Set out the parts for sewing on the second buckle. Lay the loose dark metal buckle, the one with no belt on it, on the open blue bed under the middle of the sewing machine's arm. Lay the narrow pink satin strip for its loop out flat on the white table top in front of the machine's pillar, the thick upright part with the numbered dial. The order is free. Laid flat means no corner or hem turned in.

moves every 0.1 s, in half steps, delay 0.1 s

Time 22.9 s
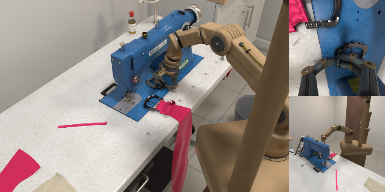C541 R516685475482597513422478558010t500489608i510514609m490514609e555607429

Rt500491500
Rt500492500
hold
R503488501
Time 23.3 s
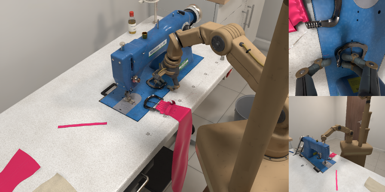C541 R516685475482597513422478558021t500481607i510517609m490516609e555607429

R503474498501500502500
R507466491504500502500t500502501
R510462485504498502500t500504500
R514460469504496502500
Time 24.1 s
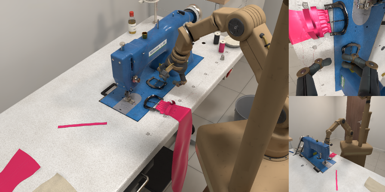C541 R521669463479596519420472553020t500482608i510517609m490516609e561589418

R520460444504494500500
R515470459502496499500
R511480472502496499500
R508490486
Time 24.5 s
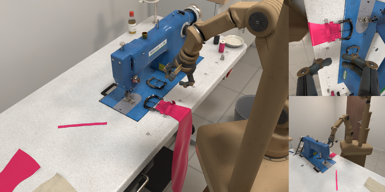C541 R525661451478595523418469549020t500482608i510517609m490516609e568579407

hold
R500500500
hold
hold
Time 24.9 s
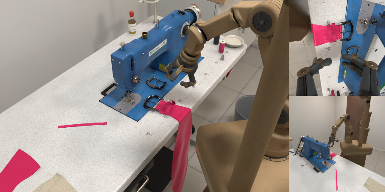C541 R525660450478595523418470548020t500482608i510517609m490516609e569578405

Rt500495506i500505506m500506506
Rt500481514i500519514m500520514
Rt500467514i500535514m500536514
Rt500464508i500539507m500539507
Rt500474502
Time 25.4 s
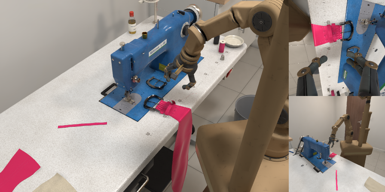C541 R525660450478595523418470548056t500465621i510535623m490535623e569578405

Rt500484498i500514498
hold
hold
R492500491498498501500t500502500i500497500m500497500
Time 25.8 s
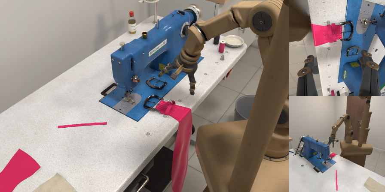C541 R525660450478595523418470548106t500437623i510562623m490562623e569578405

R481500476t500508500i500491500m500492500
R470498462497496502500t500512500i500488500m500488500
R459498450495492503500t500511500i500489500m500489500
R448500440495490503500t500508500i500489500m500489500
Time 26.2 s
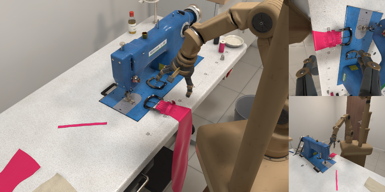C541 R521660445477595521417470547095t500444623i510554624m490554624e568578403

R443500431494490506500t500506500i500489500m500489500
R437500428492490507500t500505500i500489500m500489500
R431502431494488506500t500506500i500489500m500489500
R424508443497488507500t500507500i500489500m500489500
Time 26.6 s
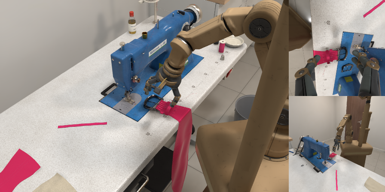C541 R508660430473595516415469542072t500454623i510541624m490540623e563579399

R417514458498488508500t500508500i500489500m500488500
R411522483501488509500t500509500i500488500m500488500
R410526505504488507500t500509499i500488499m500488499
R413530522507490508500t500508499i500494499m500494499
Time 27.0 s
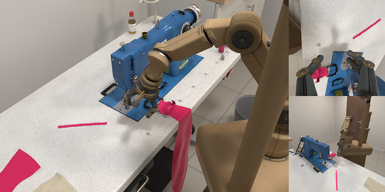C541 R489663420468594513413466534051t500462623i510528624m490527624e552585398

R418530535510492508500t500510500i500494500m500494500
R430526535510492508500t500512500i500496500
R443522529509494507500t500506500i500499500m500499500
R458516523508496505500t500508498i500492498m500492498
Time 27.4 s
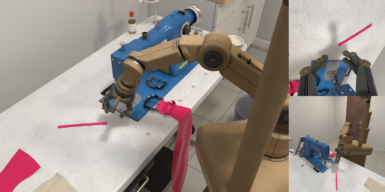C541 R471670426464592517412461526031t500474622i510520623m490519623e540600402

R471512517505496504500t500502500i500499500m500499500
R486506511t500504499i500498499m500497499
Rt500512497i500492498m500492498
Rt500501500i500500501m500501500
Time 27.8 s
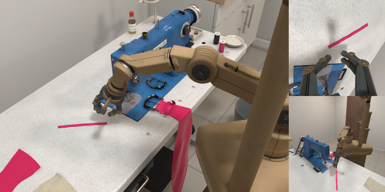C541 R464673429462591519412459523022t500480622i510516622m490516623e535609403

R501498502i500503501m500504501
Rt500495502
Rt500498501
hold
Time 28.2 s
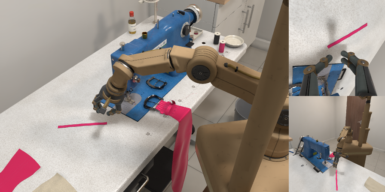C541 R463672430462590519412458523020t500482622i510516623m490516623e535609403

hold
R500504500499500505500
R497510499495498512500
R496514500495496519500
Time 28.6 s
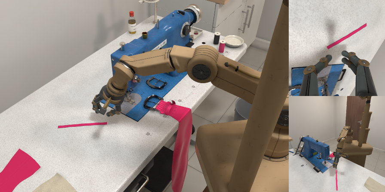C541 R463673429459589518413456523022t500481622i510518623m490518623e535609403

R495516499493496523500
R495516499491496524500
R494518501492498521500
R497518502495498515500
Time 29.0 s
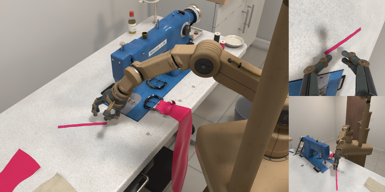C541 R461677429444582512421443523022t500481622i510518623m490518623e537606405

R498516501495498508500
R499516503497498502500
R503514501498498497500
R512508497497500490500
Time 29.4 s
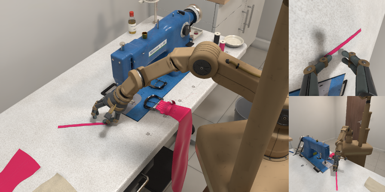C541 R460681429440580509423440524021t500482622i510518623m490518623e537608407

R520504495495504484500
R528504493495506475500t500497501
R536504490494506471500
R541506490495508468500t500495501
